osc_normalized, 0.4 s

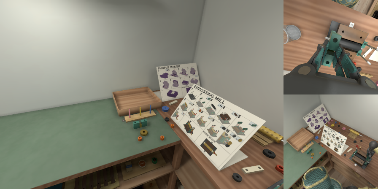R 510 -430 207, 0 1 -100, 59 81 1, 22. Base. Camera 127 49 598, 74 48 -47, 55 -84 0

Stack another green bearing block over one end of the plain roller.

[0.024, 0.003, -0.027, 0.000, 0.000, 0.000, 0.82, 0.000, 0.000, 0.000]
